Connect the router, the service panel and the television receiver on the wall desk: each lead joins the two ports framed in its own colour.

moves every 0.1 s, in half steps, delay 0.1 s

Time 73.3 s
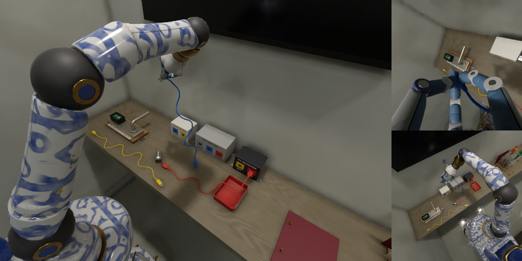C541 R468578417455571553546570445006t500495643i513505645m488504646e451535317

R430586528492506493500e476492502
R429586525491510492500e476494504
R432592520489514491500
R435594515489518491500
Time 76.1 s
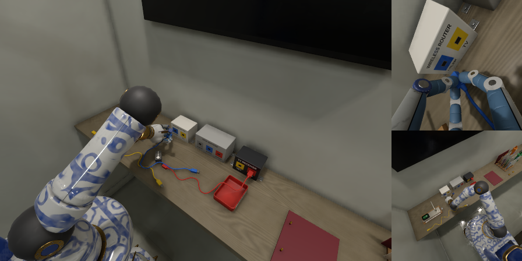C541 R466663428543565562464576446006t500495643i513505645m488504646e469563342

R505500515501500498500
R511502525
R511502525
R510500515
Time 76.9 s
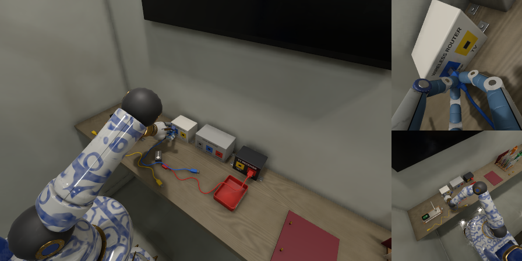C541 R469663433544565563464576446006t500495643i513505645m488504646e469565344

R505500508
R508500510
R509502512
R511502513t500500501
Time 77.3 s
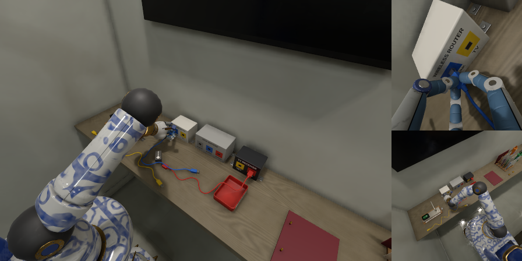C541 R470663434543565563465576446005t500495642i513506645m488505646e469565344

R509502512
R511504513
R511508513
R509510512t500510492i475486483m526486482
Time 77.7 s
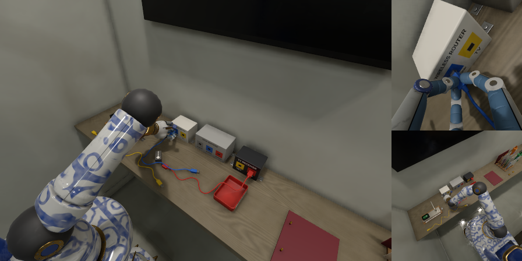C541 R470663435543565563464576446006t500496643i513507645m488506645e469566345

R511512513
R511510513
R509500512t500510494
R511494513
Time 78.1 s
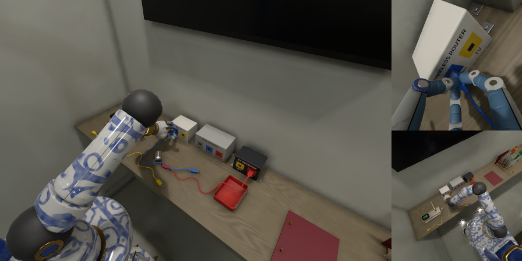C541 R470664435543565563465576446005t500496641i513506645m488504645e469567345

R511494513
Ri475487484
R510508511t500507496
R510516511503502499500t500506496
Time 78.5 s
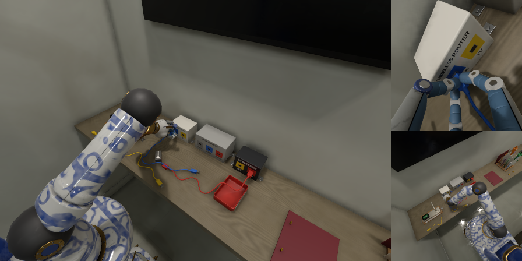C541 R471663436543565563464576446003t500499640i513506645m488504645e469566345

R510516511t500507496
hold
R511504513
R511496513
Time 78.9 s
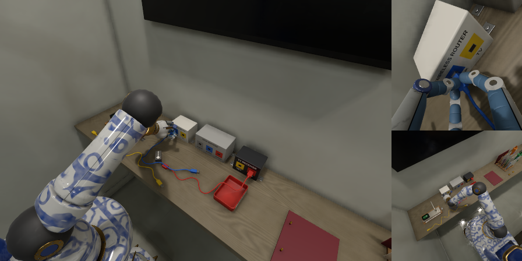C541 R471663436544564563464577447003t500498640i513506645m488504645e469567345

R511496513
hold
R512504512
R510508511
R505508503
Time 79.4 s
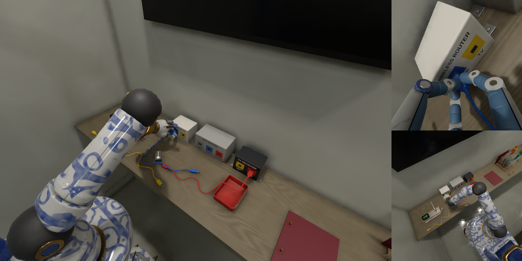C541 R471663436544564563464576447003t500500640i513506645m488504645e469566345

R500506496
Rm526489483
R501502498
hold
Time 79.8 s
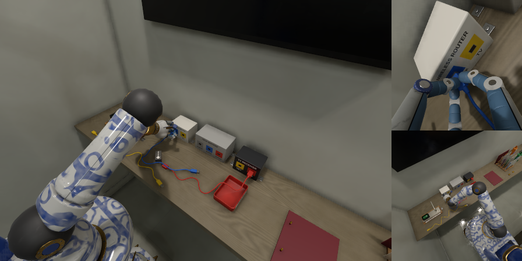C541 R471663436544564563464577447003t500498641i513504645m488502645e469566345

Rt500509494i475490484
hold
R502502501
R502502504500500500500
R505502508
R507502509
R507506509
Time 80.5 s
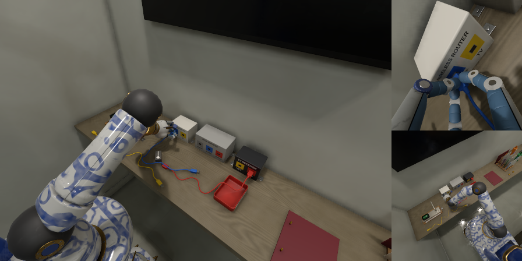C541 R471663436544564563464577447003t500498640i513505645m488503645e469566345

R507510509
R507510509
hold
R508502510
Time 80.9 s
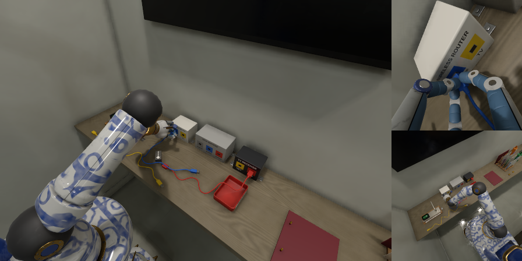C541 R471663436544564563464577447003t500498640i513505645m488503645e469567345

R508494510t500507496i475488483
R508492510
R508498510
R508506510m526489482
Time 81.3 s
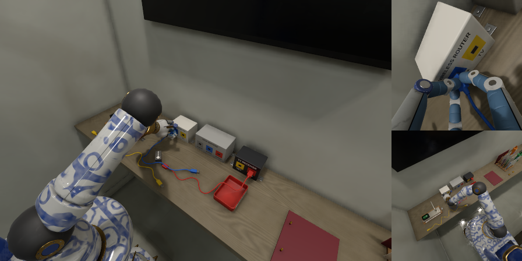C541 R471663437544564563464577447003t500499640i513506645m488503645e469566345

R508514510
R508514510
R507510511
R509502512
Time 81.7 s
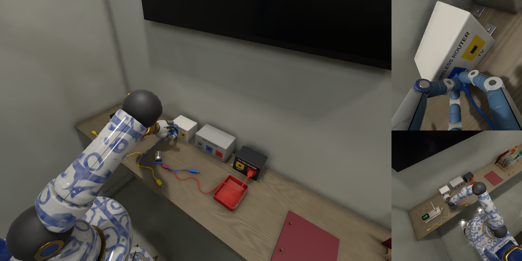C541 R471663437544564563464577447003t500499640i513505645m488503645e469567345

R509494512
R509494512
R509496512
R509502512
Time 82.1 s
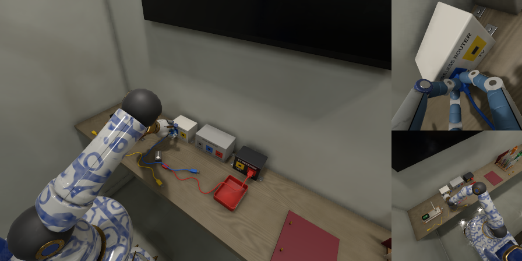C541 R471663437544564563464576447002t500500639i513506645m488504645e469566345

R508504510t500505497
R504504505
R501502498
R501502498t500506496
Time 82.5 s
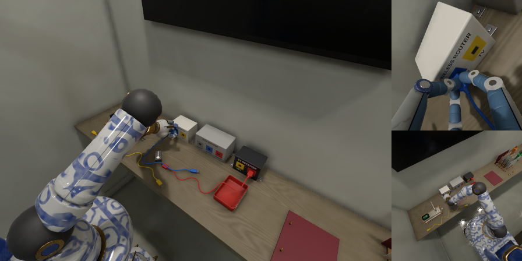C541 R471663437544564563464577447003t500499640i513505645m488503645e469566345

Rt500507495m526490483
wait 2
R499500502t500504498i487494493m514495493
R496500502t500500501i499500500m501500500
Rt500499500i501500500m499500500
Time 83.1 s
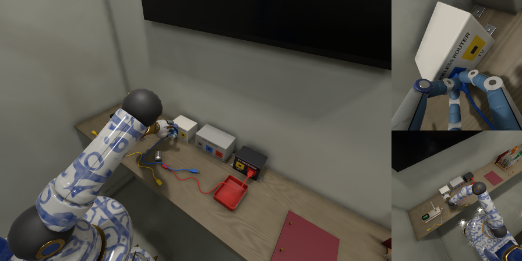C541 R471663437544564563464577447004t500498640i514505645m487502646e469566345

Rt500498500i501501500m499501500
Rt500498499i501501499m499501499
Rt500497500i501501499m498502499
Rt500489503i504505500m495505500
Rt500487505i504506501m496506501
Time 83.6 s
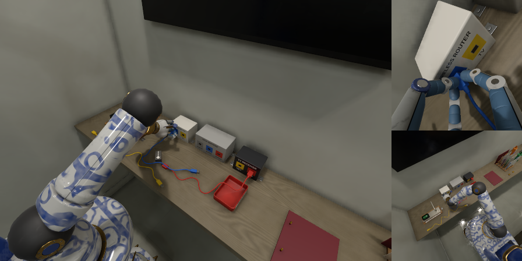C541 R471663437544564563464577447009t500495640i517506645m485504645e469566345

Rt500488504i504506501m497505501
R497502493500502500500t500492503i500502501m499503501
R495502485t500491503i498500500
R492504481501502503500t500492503i498499500
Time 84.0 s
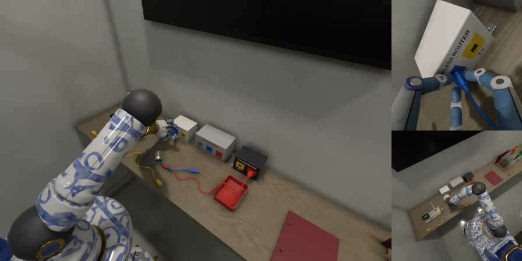C541 R470663436544564563464577447025t500484644i521512646m482509646e468566345

R493506480501502503500t500497501m500501500
R495504485t500501500
R497502493500502500500
R498500499t500501500
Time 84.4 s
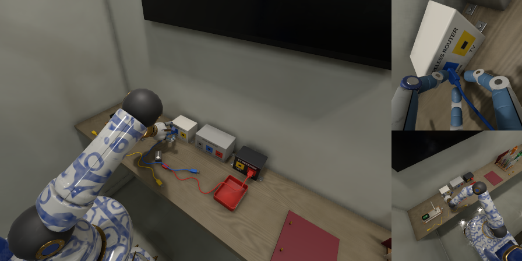C541 R469664433544564563463577448028t500477647i519511646m482511647e469566344

Rt500501500m501500500
Rt500506500i495497500m506497500
Rt500511500i490494500m509494500
Rt500502499i498499499m502498499
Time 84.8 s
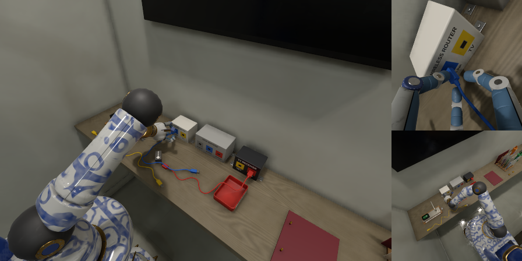C541 R469664433545564562462577448025t500480647i518511646m483510647e469566345

Rt500507497i490494495m510494495
Rt500505497i495497496m506497496
Rt500506498i494496497m508496497
Rt500505498i495497498m507496497
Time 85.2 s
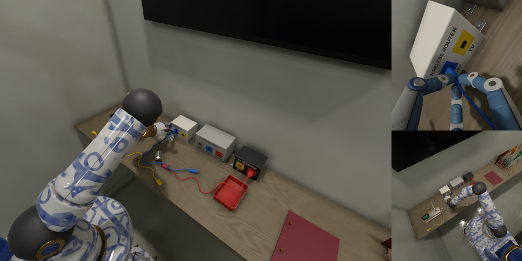C541 R469664433545564562462577448008t500487645i510506644m490506645e469566345

Rt500506497i494496497m508495496
Rt500507497i493496496m509495495
Rt500507497i492495496
Rt500508497i491495495m510494494
R501500503t500509496i490494494m512493493
R501500505t500510495i489494493m513493492
R505500508t500510495i487493493m514492492
R507500509t500511495i486492492m515491491
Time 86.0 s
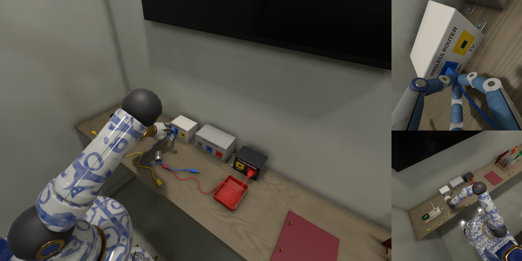C541 R469664433545564562462577448006t500489645i509505644m491506645e469566345

R507504511t500511494i485491491m516490489
R507508511t500511494i484490490m517489488
Rt500509495i486490491m516489490
Rt500505498i491493495m510492494
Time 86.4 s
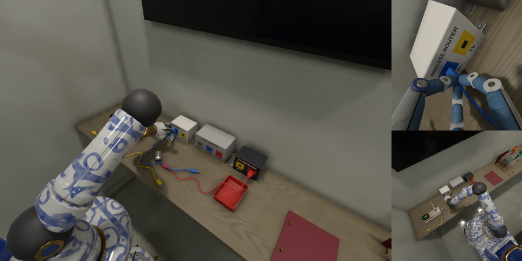C541 R469664433545564562462577448005t500491644i509507645m491507645e469566345

R507502511t500501500i496496498m505496497
R509494512
R509490512t500501500i496496498
hold
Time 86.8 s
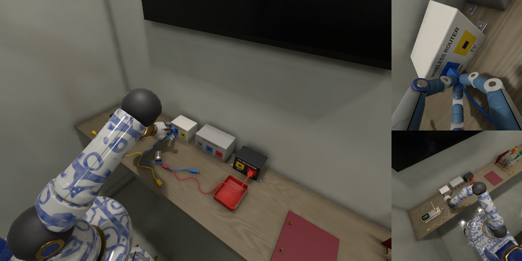C541 R469663434545565562462576448007t500492644i511508646m490509646e468565345

R507500509i494494497m506493497
R507504509t500501499i492493496m507492496
R503506502t500502498i491493495m508492495
R500504496t500503499i490493495m509492495
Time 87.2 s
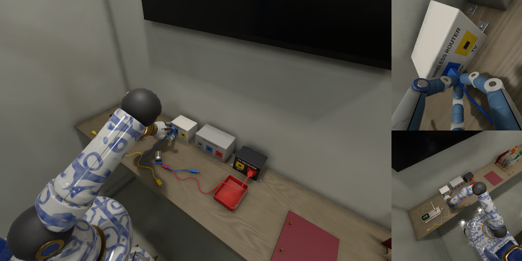C541 R469664434545565562462576448007t500492644i511508646m491508646e468566345

R499502495t500505498i490494494m510493494
Rt500507497i489495494m512494494
Rt500508496i489495494m513494493
Rt500504498i493496496m508495495
Rt500501499i495497498m506496497
R500500500t500499500i497499499m504498498
R498500503t500495501i502502500m498501499
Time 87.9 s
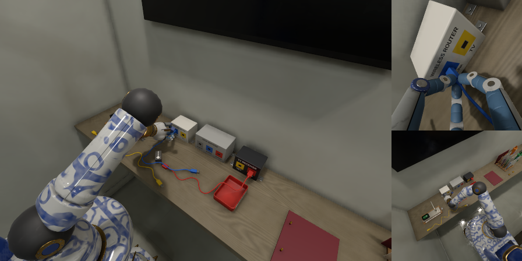C541 R469664433545564562462577448006t500490645i510505645m490506646e469566345

Rt500490502i507505501m493504501
Rt500490502i508505501m491505501
Rt500493501i507505501
Ri503502501
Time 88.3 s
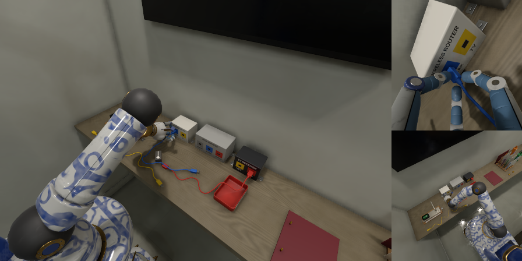C541 R469664433545564562462577448023t500480647i517510646m483509646e468566345

R498498499i501501500
R497488493
R494476487
R493462473496504502500
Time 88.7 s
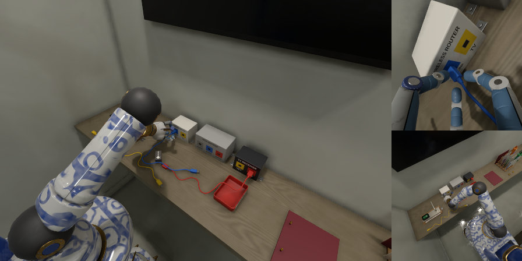C541 R468663433545564562462577448028t500478647i519511646m481511647e468565344

R497452458492512505500
R502454450490520508500
R508464449489530510500
R512474449488536512500
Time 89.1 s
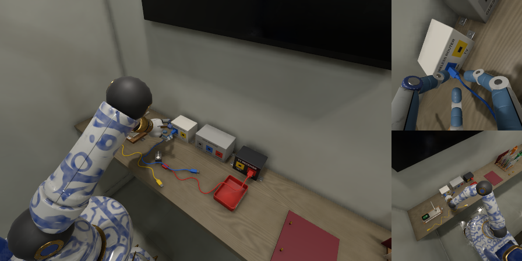C541 R468654424548569555454573449028t500478647i519511646m481511647e465555338

R514480450488538512500
R518486450489538510500
R521490450492538509500
R523494446493540508500
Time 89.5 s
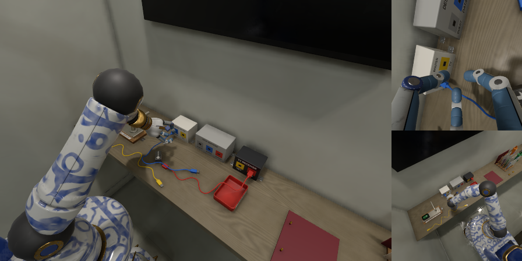C541 R472650411555576534434565461028t500478647i519511646m481511647e461549334

R527498444495540504500e503498490
R528502445498540503500
R529506448499540502500
R529508448498542499500
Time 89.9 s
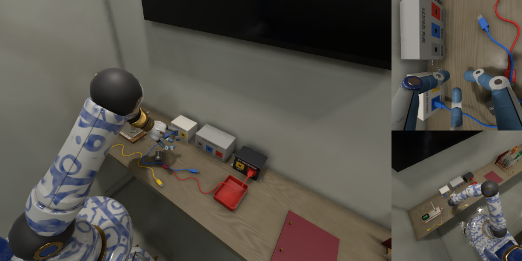C541 R477650401559578519425562478028t500478647i519511646m481511647e462548332

R530512450498542499500
R531514453498540499500
R531516456498538499500
R533522457500536500500
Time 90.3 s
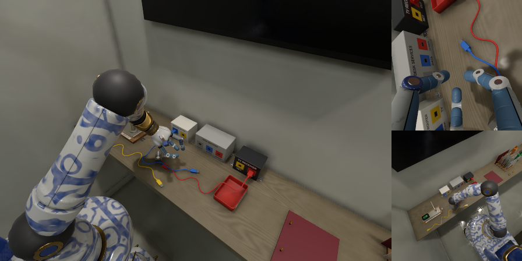C541 R484653390562578500422562500028t500478647i519511646m481511647e462549332

R535528461500530500500
R531528467500518500500e525518501
R526528476
R517520487
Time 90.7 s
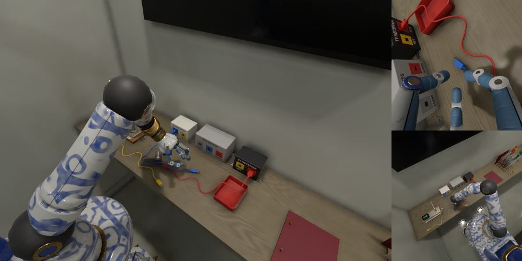C541 R490658382561578489423562514028t500478647i519511646m481511647e466552333

R508510495
hold
hold
R510514499500496500500
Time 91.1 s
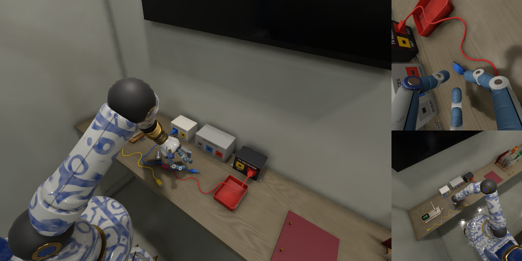C541 R492660381561578489423562514028t500478647i519511646m481511647e468554333

R521530501500492500500
R529542499
R527544498500496500500
R523538497
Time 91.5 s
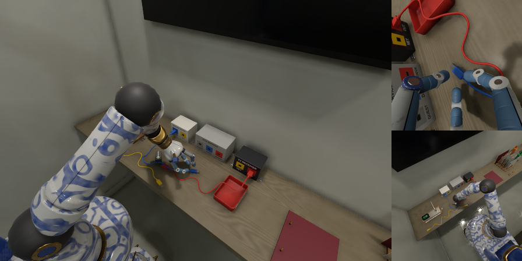C541 R496667381562578491423562511028t500478647i519511646m481511647e470557334

R518528497
R511518497
R507512500
hold
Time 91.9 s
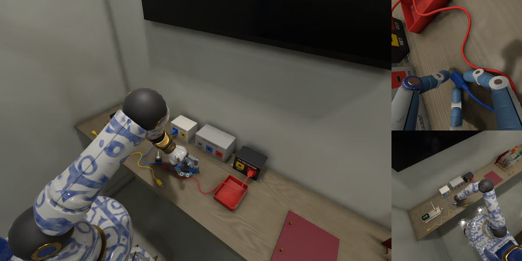C541 R499672381562578492423562511027t500478647i519510646m481510646e473561336

R503506499
Rt500504500i499501501m501501501
Rt500506500i497500501m503500501
Rt500506500
Rt500506500i497500501m504500501
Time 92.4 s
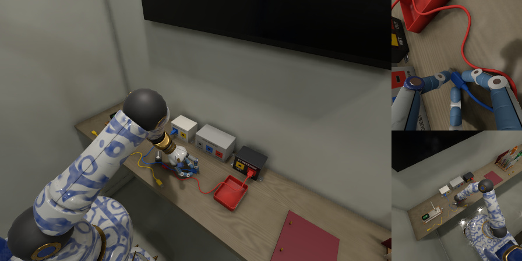C541 R500673381562578492423562511021t500481647i517508646m483507646e473561336

Rt500506500i496500501m504500501
Ri500502501m500502501
Rt500507495i491497495m509497495
Rt500514491i481492488m519491488
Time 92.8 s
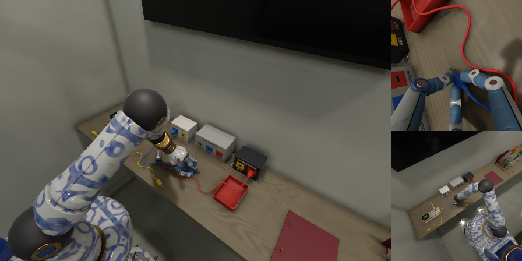C541 R500673381562578492423562511014t500487648i515506646m486506647e473561336

Rt500519487i475488482m525487482
Rt500516490i476488484m524488483
Ri476490485m524490484
Rt500513493
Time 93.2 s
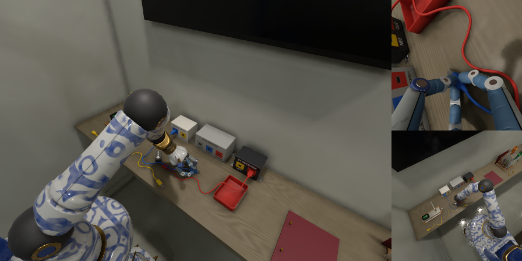C541 R500673381562578492423563511008t500492643i513504644m487504645e473561336

Rm525491484
R499500497
R497490493
R494476487499502502500i475491484
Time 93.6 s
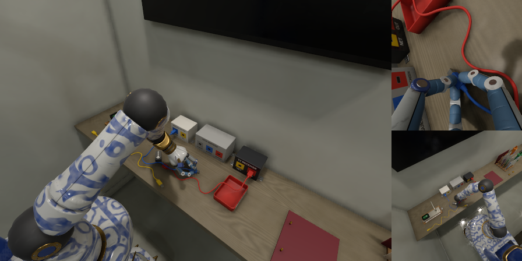C541 R500672381562578492423563511007t500492643i513504645m487504645e473561336

R487460471500512500500
R479454457500522500500t500510494i474491483m526491483
R476462451500530500500
R476476451497536501500e494484487
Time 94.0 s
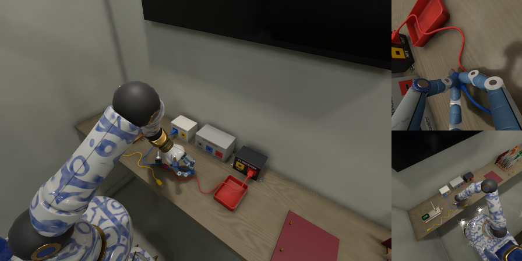C541 R497665374561578486424562519007t500494643i513505645m487505645e471555332

R475490448497538501500e500496493
R475500448499538502500
R474512447500538500500
R475524448498534499500t500509495i473491482m527491482
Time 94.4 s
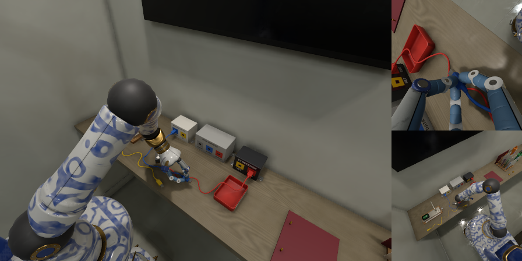C541 R492663362555578470431562538007t500494643i513505645m487505645e469553330

R479534457497522501500
R485538467499510502500
R491534480
R495524490t500506496i480492487m520492487
